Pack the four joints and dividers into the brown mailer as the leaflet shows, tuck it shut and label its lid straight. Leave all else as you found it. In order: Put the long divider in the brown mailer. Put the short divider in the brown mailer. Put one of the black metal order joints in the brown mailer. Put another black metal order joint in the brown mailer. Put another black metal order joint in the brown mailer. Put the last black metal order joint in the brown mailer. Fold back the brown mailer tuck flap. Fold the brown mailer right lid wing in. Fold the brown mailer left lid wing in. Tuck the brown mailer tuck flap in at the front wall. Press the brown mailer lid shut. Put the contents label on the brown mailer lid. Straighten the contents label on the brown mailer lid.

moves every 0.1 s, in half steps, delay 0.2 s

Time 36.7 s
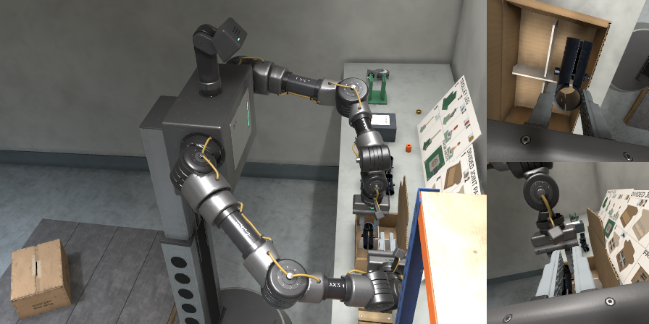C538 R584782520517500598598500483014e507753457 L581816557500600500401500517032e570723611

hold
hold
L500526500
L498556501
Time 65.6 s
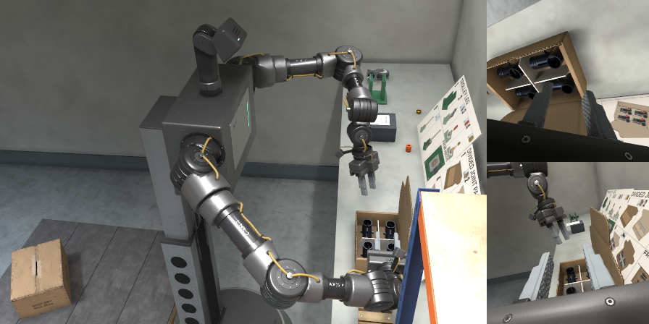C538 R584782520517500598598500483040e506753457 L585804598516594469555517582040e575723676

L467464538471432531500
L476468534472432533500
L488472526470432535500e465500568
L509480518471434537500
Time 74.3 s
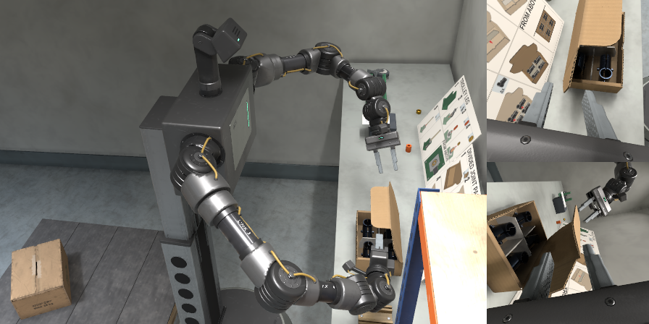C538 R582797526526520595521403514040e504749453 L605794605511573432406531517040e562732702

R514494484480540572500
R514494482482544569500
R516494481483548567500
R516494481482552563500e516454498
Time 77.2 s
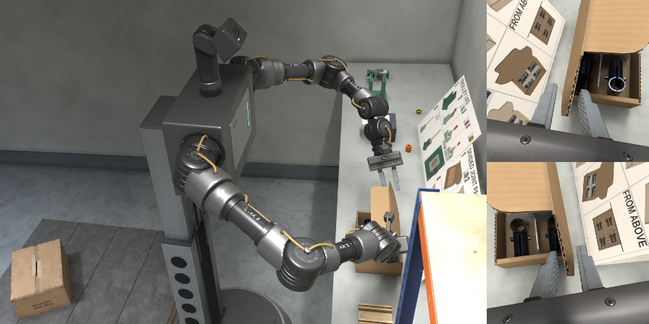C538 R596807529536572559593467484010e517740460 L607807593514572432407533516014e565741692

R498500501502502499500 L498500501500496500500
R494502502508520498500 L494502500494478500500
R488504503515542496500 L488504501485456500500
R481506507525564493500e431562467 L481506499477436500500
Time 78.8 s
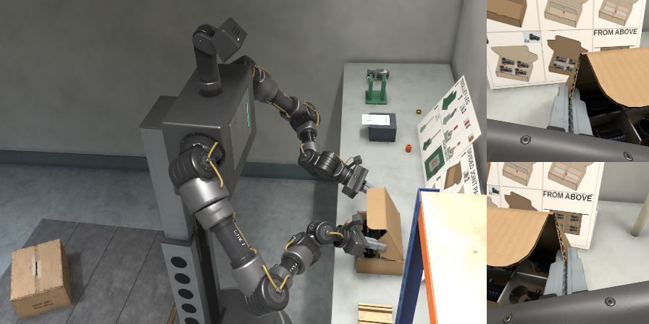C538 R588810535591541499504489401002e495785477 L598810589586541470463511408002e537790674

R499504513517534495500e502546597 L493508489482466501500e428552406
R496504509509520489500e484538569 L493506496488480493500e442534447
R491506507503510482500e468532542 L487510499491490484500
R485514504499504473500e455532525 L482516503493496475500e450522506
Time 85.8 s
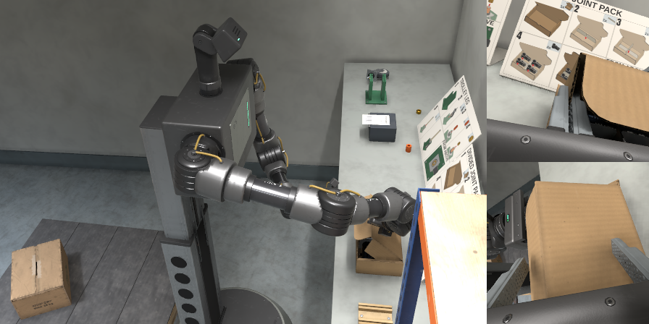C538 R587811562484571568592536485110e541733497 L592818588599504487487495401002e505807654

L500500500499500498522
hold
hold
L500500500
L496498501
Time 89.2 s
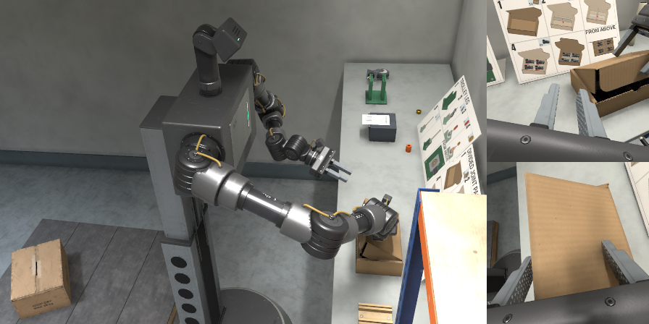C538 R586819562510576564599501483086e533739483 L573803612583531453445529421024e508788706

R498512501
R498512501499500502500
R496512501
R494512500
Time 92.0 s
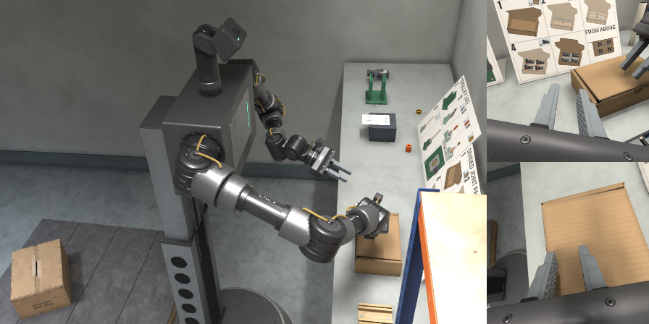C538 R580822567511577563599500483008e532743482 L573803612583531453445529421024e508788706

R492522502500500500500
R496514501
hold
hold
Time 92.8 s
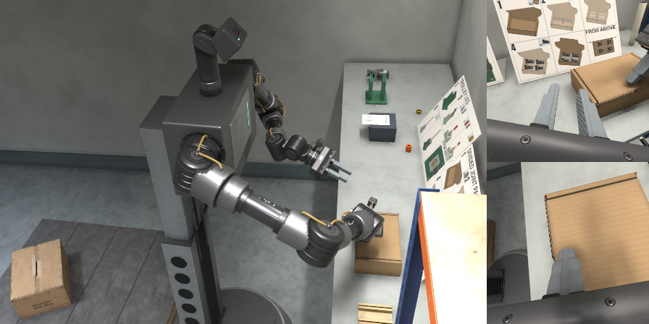C538 R578824566512577563598500482000e531745482 L573803615583531454445531422028e508787707

R532448412500538500500 L502492628523510492500
R541458383500548500500 L504490642526510491500
R541464379500550500500 L504490642526510491500
R535474395500542500500e462482446 L506488643526510491500
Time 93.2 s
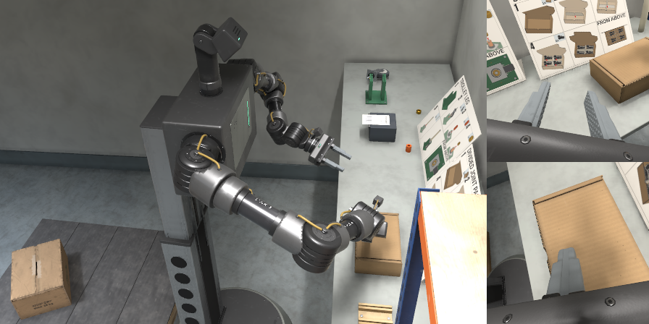C538 R583815553524577559593500463000e525740470 L574802635582533453443543430046e510763728

R527480424500532500500 L507490647526510491500
R516490460500516500500 L507490647526510491500
L505492648526510491500
L507490647526510489500
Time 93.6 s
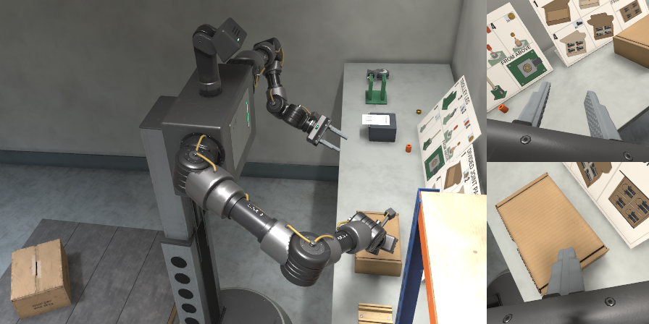C538 R589811537536577553582500443000e519737461 L575800663581536454442558443046e509733740

L507490645526508489500
L507490645528508488500
L505490646528508490500
L505490648528510490500
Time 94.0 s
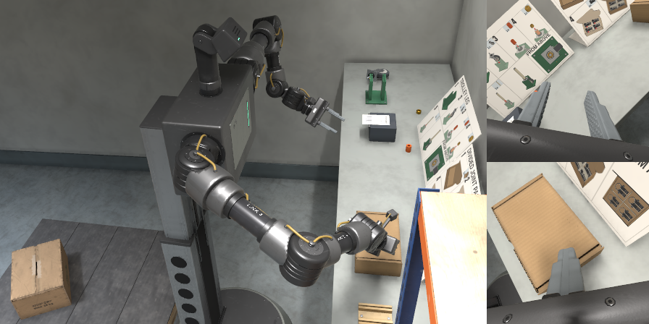C538 R589811537537577553582500443000e519737461 L576798691581539455443570457046e510714742

L506492650526510491500
L509492645526510491500
L512494644528510490500
L531506635530510488500
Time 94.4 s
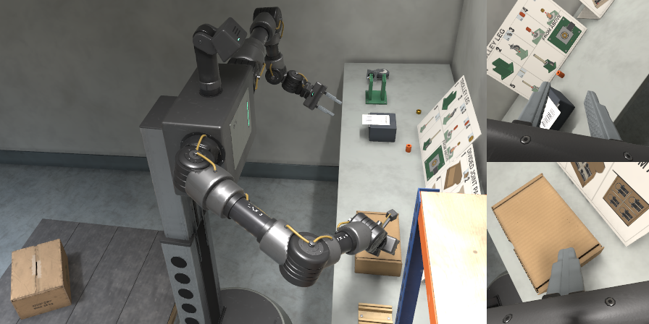C538 R589811537536577553582500443000e519737461 L577796722580542457445581477046e510707741

L552520621534512487500
L583542577532512487500
L600554533528510490500
L595554499521506492500
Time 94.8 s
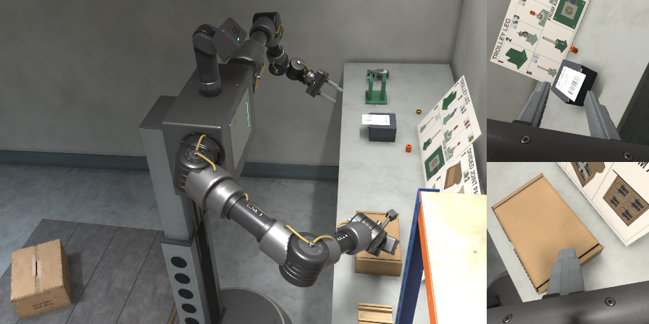C538 R589811537537577553582500443000e519737461 L586799741579544458450587497046e509716742

L572538489515504494500
L541522489510502497500
hold
hold
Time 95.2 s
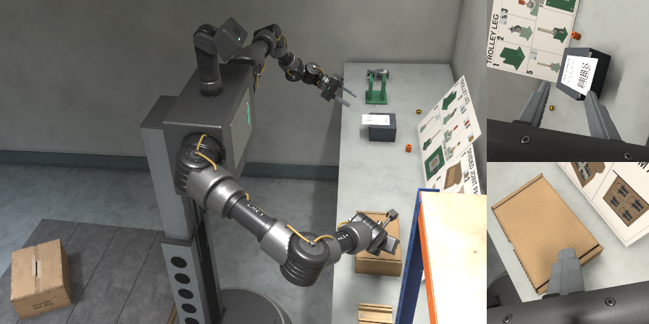C538 R589811537536577553582500443000e519737461 L600807741580545460454588508046e511728740

hold
hold
L509524493
L517546487500498500500
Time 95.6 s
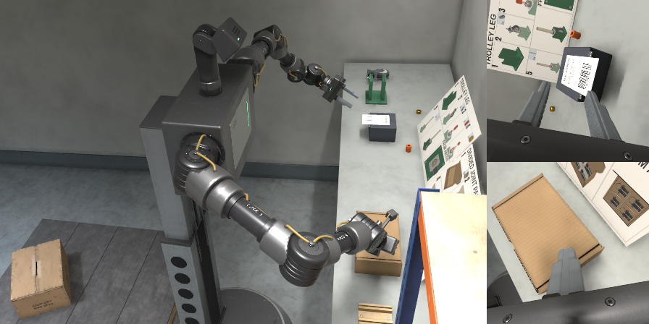C538 R589811537536577553582500443000e519737461 L600807741580546460454588509046e511728740

L528562480
L534558480
L538548479500498500500
L538536479
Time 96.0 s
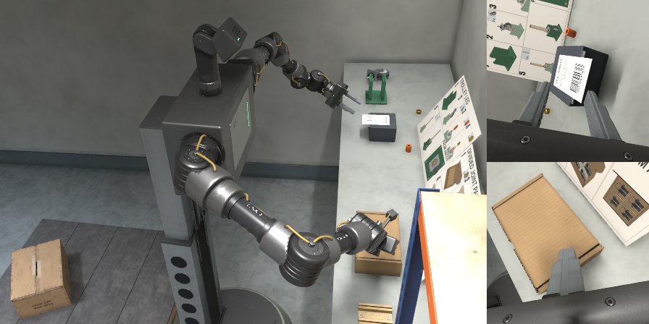C538 R589811537536577553582500443000e519737461 L605817738580545461454588508046e512738738

L538524479
L533520483
L520512490
L509506495
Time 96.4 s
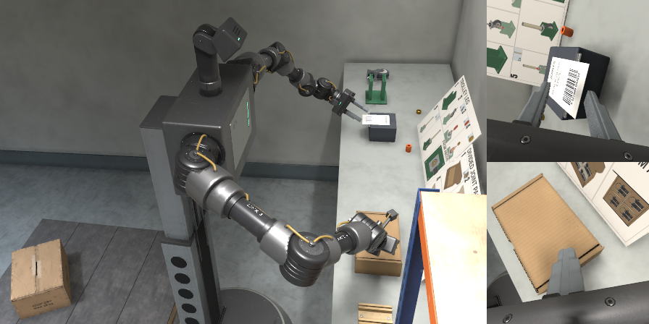C538 R589811537536577553582500443000e519737461 L612823734580545461454588508046e516746734

hold
hold
hold
hold
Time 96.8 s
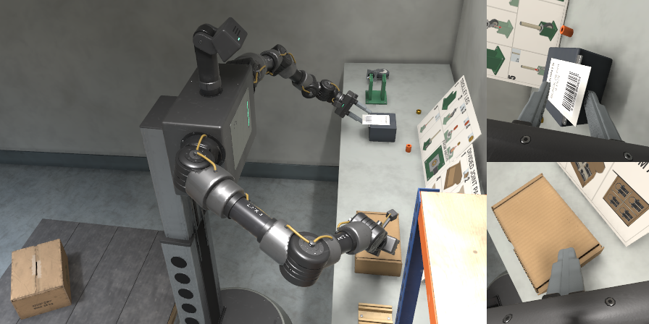C538 R589811537536577553582500443000e519737461 L613823733580546461454588508046e517747733

L500500500500500500460
L500500500500500500460
L498498501500500500460
L498498501
L500498500500500500468
hold
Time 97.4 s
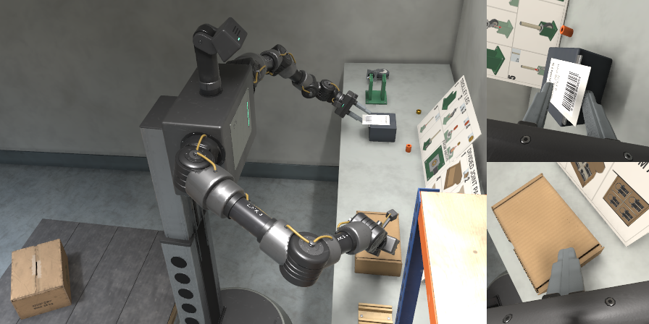C538 R589811537536577553582500443000e519737461 L613823734580546461454588508018e517747734

L500500500
hold
L498498501
L486482502
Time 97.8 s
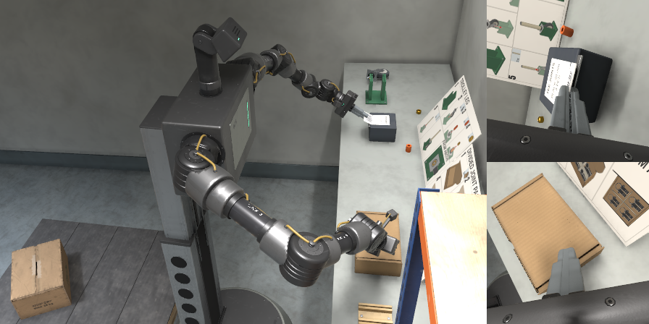C538 R589811537536577553582500443000e519737461 L613823734580546461454588508000e517747734

L472460504
L455432508500500500500
L448408508501500496500
L445388505
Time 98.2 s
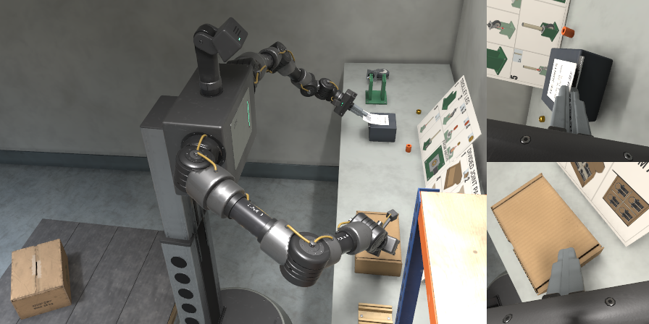C538 R589811537536577553582500443000e519737461 L610819734580546462453588508000e514738737

L445374494498502494500
R501500498500502500500 L457372464498502492500
L470386427498502492500e488382501
L489408391498502492500e489410497
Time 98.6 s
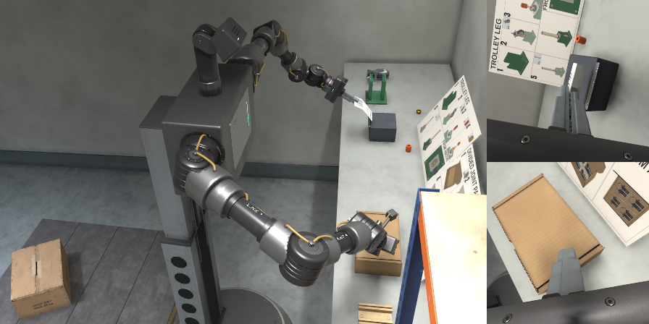C538 R589811537537577553582500443000e519737461 L599795733582543462457590508000e510713742

R500500500 L501428373498502492500
L508444361498502492500
L511448360
L511450360498500494500
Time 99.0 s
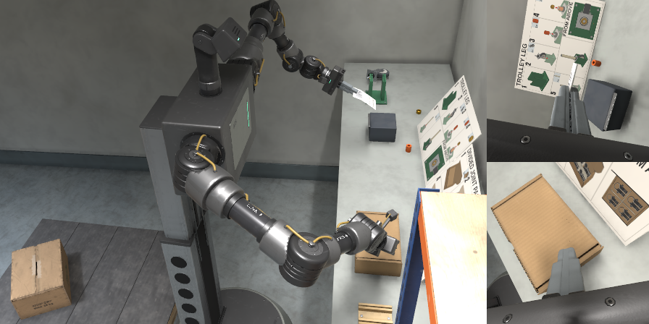C538 R589811537537577553582500442000e519737461 L598781714584539461461592507000e509699741

L511448358498500494500
L506458355498502492500
L504466356498502492500
L499486351498502494500
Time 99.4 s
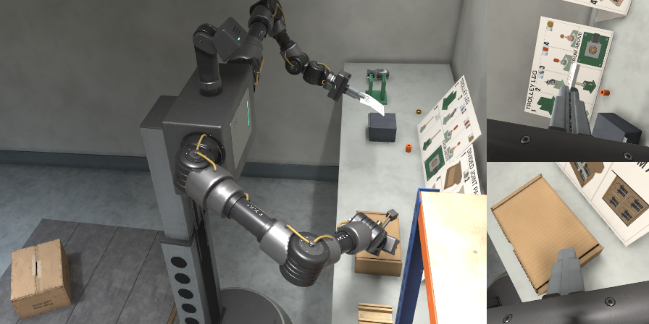C538 R589811537537577552582500442000e519737461 L600771685585535461465593506000e510701741

L495500352498500494500
L487522354498500494500
L480536360498500492500
L476548361498502494500
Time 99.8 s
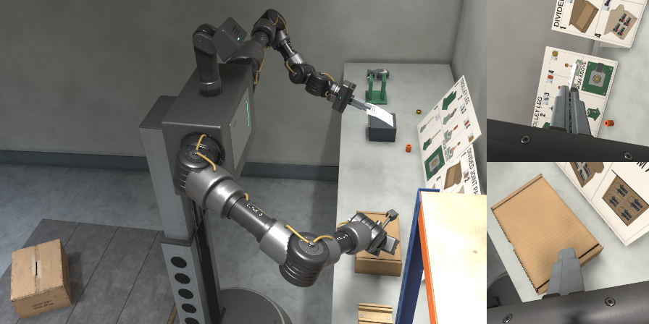C538 R589811537537577552582500442000e519737461 L599770657587531461469595506000e515726740

L475554364498502494500
L475556364498500494500
L473558364498500494500
L473556364498500494500
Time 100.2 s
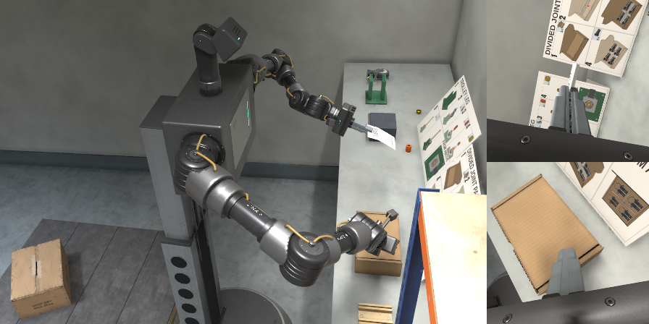C538 R589811537537577552582500442000e519737461 L595780631587527460473596505000e517766723

L473556364500500492500
L473558364e447622328
L473556362500500492500e453592337
L473556364498500494500e459566350
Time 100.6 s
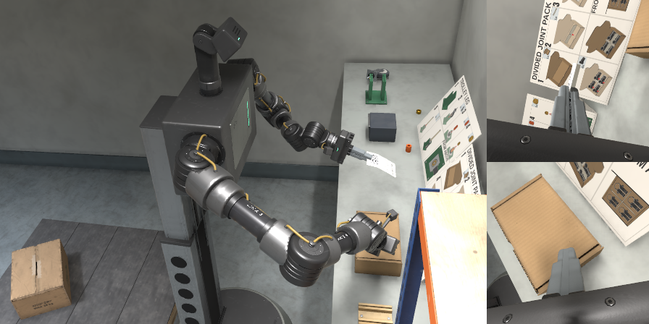C538 R589811537537577552582500442000e519737461 L590791605588523460476597504000e508797691

L474556366498500494500e461548359
L475554370498500494500e469532372
L475550378498500494500e475518385
L478540398498500494500e483510407
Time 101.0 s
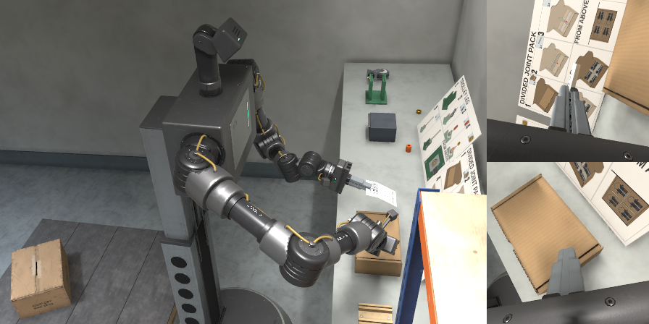C538 R589811537537577552582500442000e519737461 L585801580589519460480598504000e501807664

L484530426
L491518459
hold
hold
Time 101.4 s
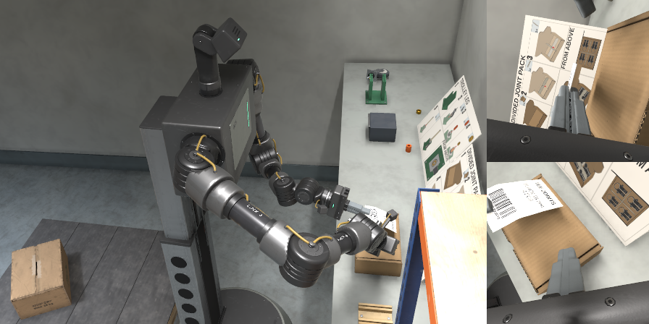C538 R589811537537577553582500442000e519737461 L582808564590517460483599503000e498809649

hold
hold
hold
R512504522 L502526501
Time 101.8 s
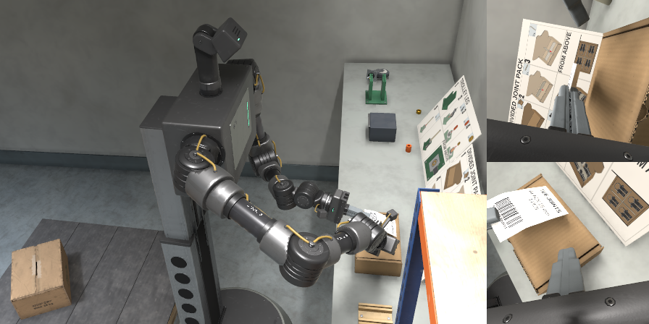C538 R589811537537577552582500442000e519737461 L582808564590517459483598503000e498809649

R525510545 L503552503
R534514565 L501566504
R537514567 L499556504
R536514565 L495546504
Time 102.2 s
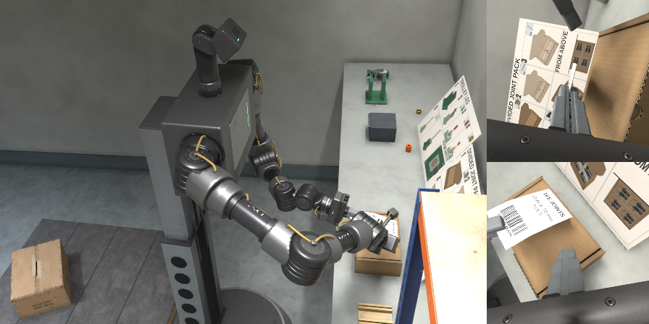C538 R593812543537577553582500442000e523739467 L582815564590517460483598503000e498809650

R533516561e538510562 L494538500
R526522557e533512559 L494522500
R521528552
R513536546
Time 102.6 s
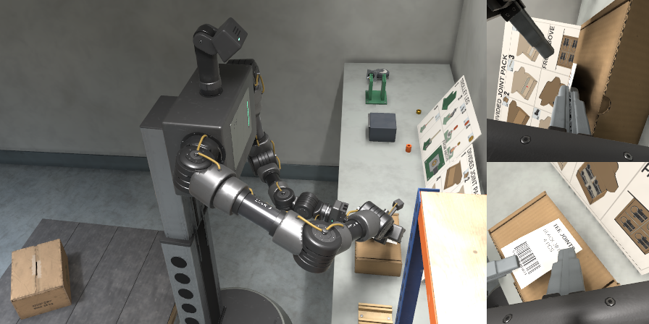C538 R599815555537577553582500443000e531741479 L582823565590517459483599503000e496809650

R510536537
R504534522 L500500500
R500528508
R500524500
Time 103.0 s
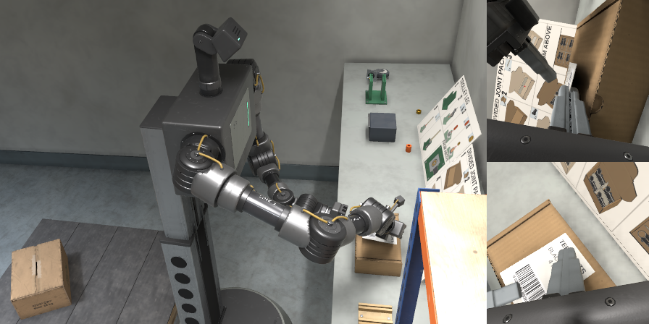C538 R601822563537577553582500442000e533746486 L581823565590517459483598503000e496809651

R500520500
R498516501
hold
hold
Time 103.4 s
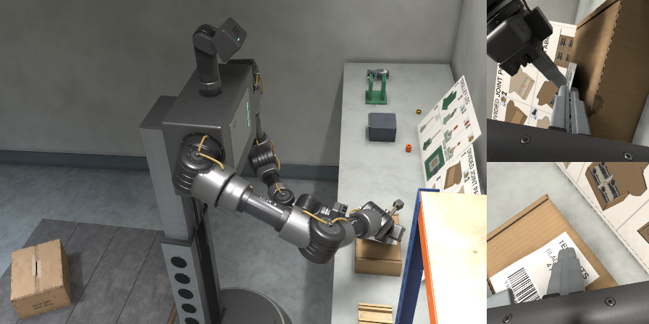C538 R601825563537576553582500442000e532748488 L581823565590517459483598503000e496809651

L500498500500500500514
L498496501
L488498503
L476500504
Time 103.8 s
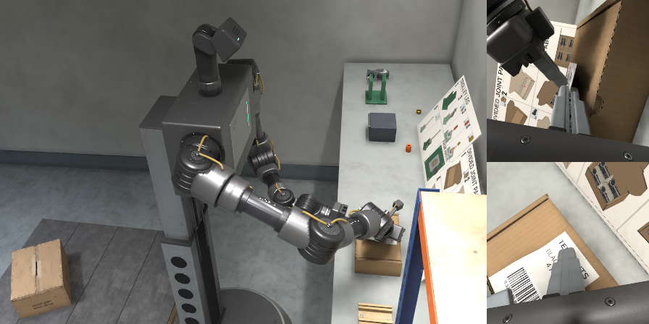C538 R601825563537576553582500442000e532748487 L581822565590517460483598503014e496809650

R500508500 L464500506
L459496509
L455492510
L447488510
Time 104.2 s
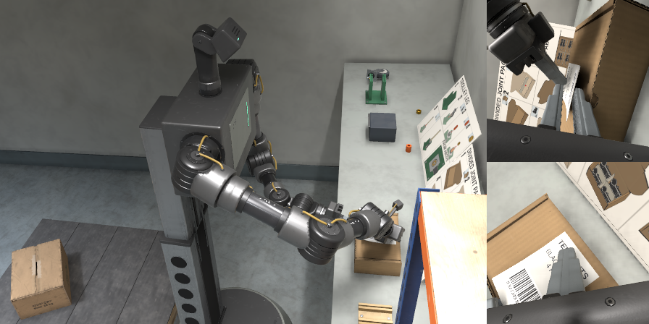C538 R601826563537576553582500442000e532749487 L576822566590517459483598503014e492809652

L444486509
L453488509
L471492506
hold
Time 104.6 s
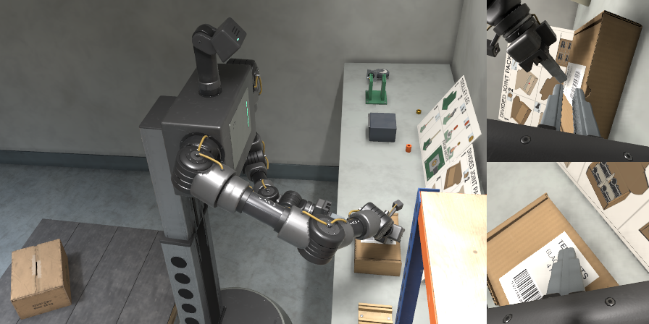C538 R601826563537576553582500442000e532749488 L565819568590517459483598503014e485810654

hold
hold
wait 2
R496490501 L507490525
R488474503 L513480556
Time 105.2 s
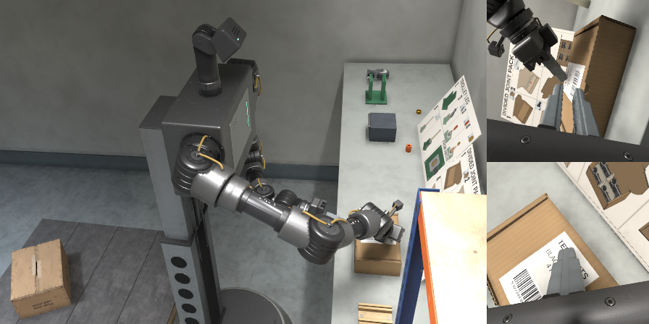C538 R601826563537576553582500442000e532749487 L564819568590517460483598503014e483809655

R469470507 L521466592e520490590
R453480511 L524456610
R453502509 L526452619
R469518507e492510492 L525454613
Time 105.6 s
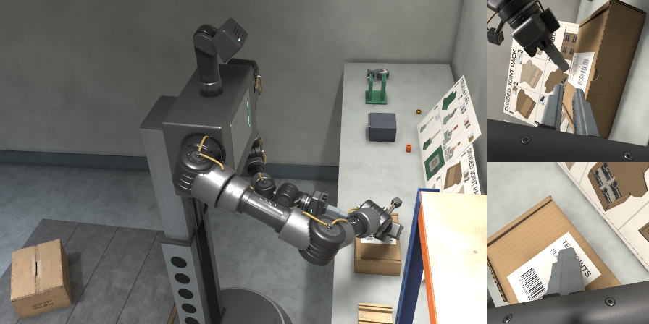C538 R596822564537577552582500442000e531747483 L567814582590517459483598503014e486808669

R486530502 L521464592
R496528501 L517472568
R498518501 L508486535
R498504499
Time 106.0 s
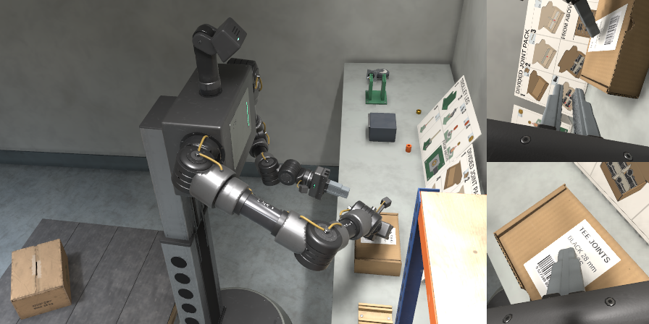C538 R592826565537577552582500442000e530749483 L571806601590517459483598503014e490802687

R491488498
R485472500 L502500499
R468468505
R451482509
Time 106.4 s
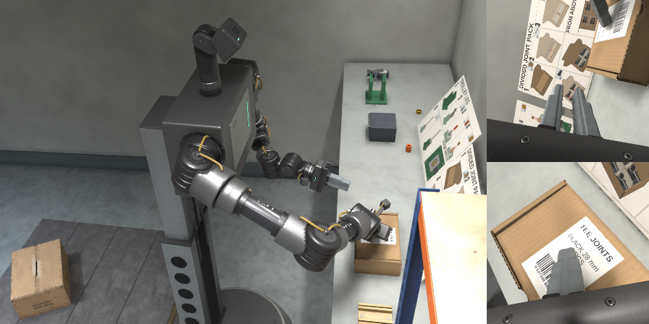C538 R591825564537577552582500442000e529749481 L572806602590517459483598503014e490801689

R453504509 L498500501
R471518506
R486530504
R496530501e497512505
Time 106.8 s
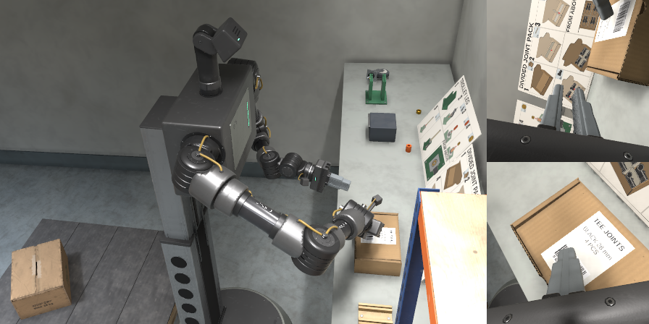C538 R583823566537577552582500442000e527750478 L572806602590517459483598503014e490801689

R500520500
R500510500
hold
hold
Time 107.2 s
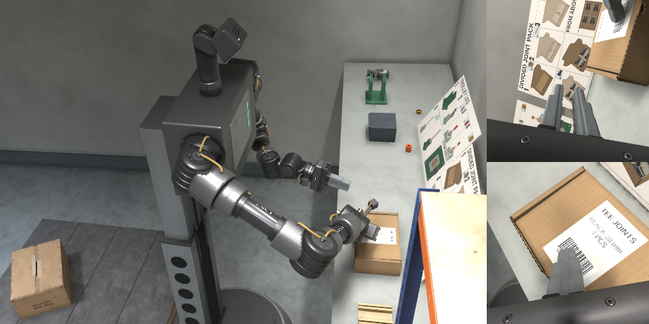C538 R583826566537576553582500442000e527751479 L572806602590517460483598503014e490801689

hold
hold
R498484499499500502540 L500500500500500500540
R495462491499500502540 L500500500500500500540
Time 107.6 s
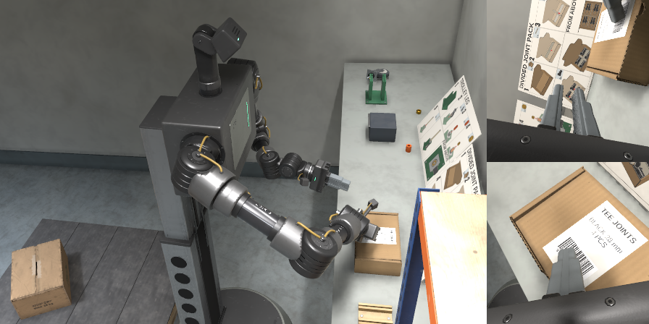C538 R583826566538576553582500442000e527751479 L572806602590517459483598503014e490801689

R491440467500500500540 L500500500500500500540
R483436436500500500540 L500498500500500500540
R473438410500500500531e461448419 L500498500500500500527
R470440398e449446412 L499498498
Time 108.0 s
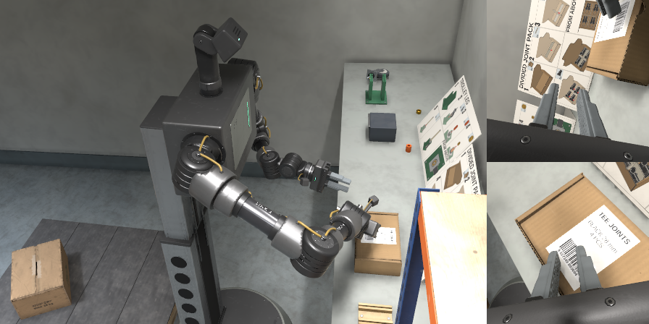C538 R582819563537577552582500442036e525746472 L572806603590517459483598503040e490801689

R470446398e444450418
R473450408e443456427
R480460427e451464443
R485470446e465474462
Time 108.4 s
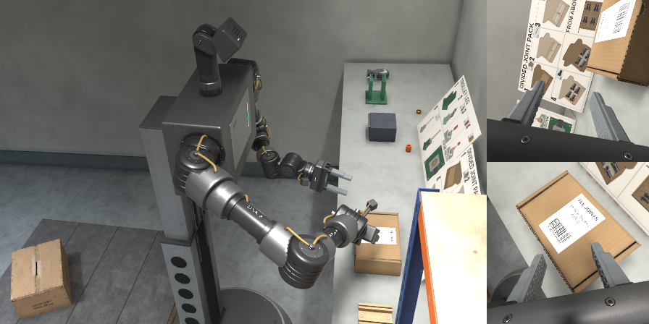C538 R575807542537577552581500442060e515736457 L572806602590517459483598503060e490801689

R490486472
R497494488
hold
hold
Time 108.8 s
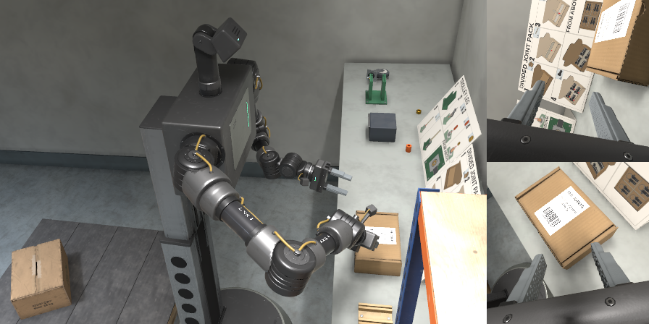C538 R573803535537577552582500442060e510733452 L572806602590517459483598503060e490801689

hold
hold
hold
hold
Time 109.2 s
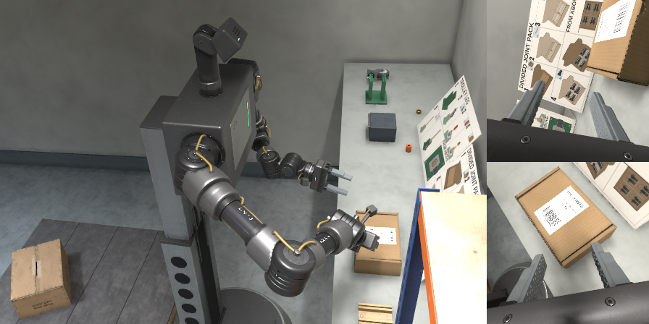C538 R573803535537577552582500442060e510733452 L572806602590517459483598503060e490801689

hold
hold
hold
hold
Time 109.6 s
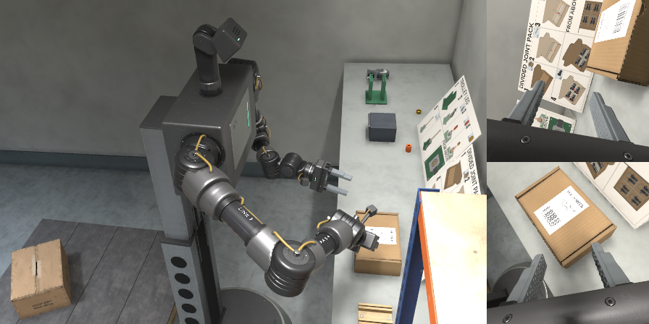C538 R573803535537577552582500442060e510733452 L572806602590517459483598503060e490801689

hold
